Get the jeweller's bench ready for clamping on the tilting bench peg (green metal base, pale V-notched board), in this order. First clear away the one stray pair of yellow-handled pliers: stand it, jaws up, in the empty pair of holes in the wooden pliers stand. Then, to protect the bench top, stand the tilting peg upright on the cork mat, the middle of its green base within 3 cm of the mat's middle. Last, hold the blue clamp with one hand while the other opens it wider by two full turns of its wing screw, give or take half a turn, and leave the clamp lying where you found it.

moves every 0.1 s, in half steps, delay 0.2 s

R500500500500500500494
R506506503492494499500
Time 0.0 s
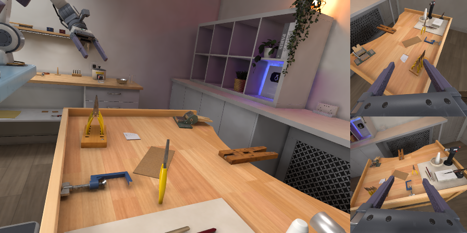C516 R440491333575555536524528407080e373423373 L423512458564563456447495416080e333422463

R515516506480484497490
R528528513464472494500
R540540518453460492495
R547546522445454491500
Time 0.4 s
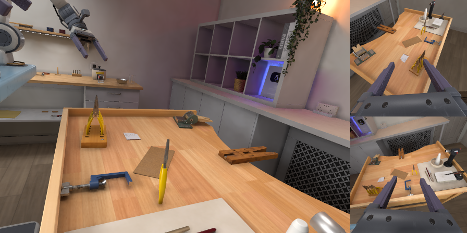C516 R442493334573557537531519407064e374423372 L423512458564563456447495416080e333422463

R549550522441448489495
R551550520439446488500
R549550520437446488495
R549550520437446488500
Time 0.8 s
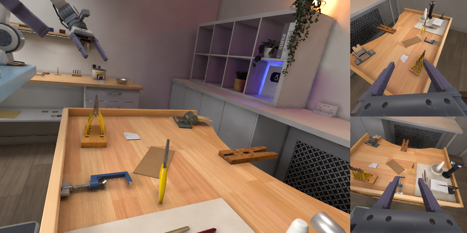C516 R449500337567564537553492416054e375423371 L423512458564563456447495416080e333422463

R549548520439444486500
R549548520441442487500
R549548520443442489500
R547546520443442489500
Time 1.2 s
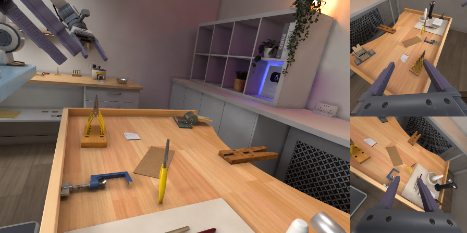C516 R458509341560573533576460449049e380424368 L423512458564563456447495416080e333422463

R547544520443440489500
R548544518445440487500
R548546518445438489500
R548546518447438490500
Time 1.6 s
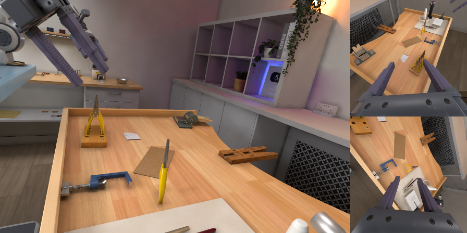C516 R466517344555579527583445493049e386425366 L423512458564563456447495416080e333422463

R548544518447438490500
R548542518449438490500
R548542518449438490500
R548544518449436490500
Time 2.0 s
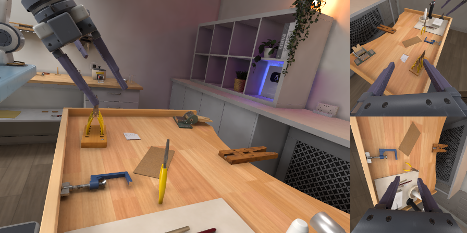C516 R474524347551583522574445538049e393426365 L423512458564563456447495416080e333422463

R548544518449436490500
R548542516449436490500
R548542518449436490500
R548540516449436490500
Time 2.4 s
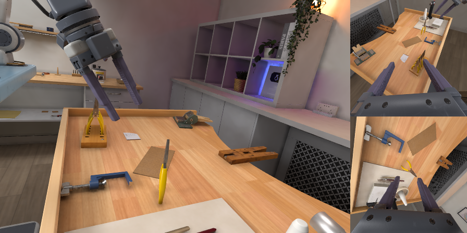C516 R482532350549586515550458576049e401429364 L423512458564563456447495416080e333422463

R548540518449436490500
R546540517451436492500
R546540517451436492500
R539532512461448494500
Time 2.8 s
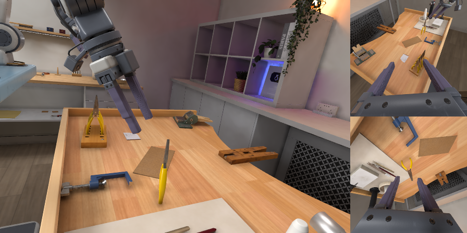C516 R490539353549587508516482597049e409432365 L423512458564563456447495416080e333422463

R523520508474468496500
hold
hold
hold
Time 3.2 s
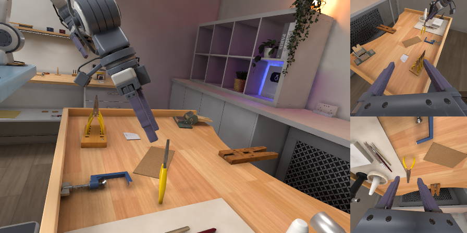C516 R495543354550587504493500600049e414435366 L423512458564563456447495416080e333422463

R508512501500500500497
R516526501500500500494
R524542502
R528550500500500500497
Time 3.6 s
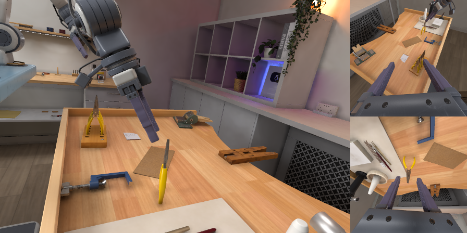C516 R496544354550587504493500600043e415436366 L423512458564563456447495416080e333422463

R528550502
R528548502500500500496
R526544502
R522540501
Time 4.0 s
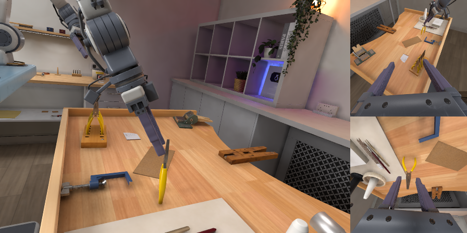C516 R500552355550587504492500600036e422442365 L423512458564563456447495416080e333422463

R516528501
hold
hold
R500500500500500500464
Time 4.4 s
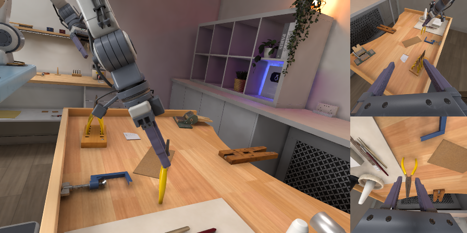C516 R503558355550587504493500600036e427446364 L423512458564563456447495416080e333422463

hold
hold
hold
hold
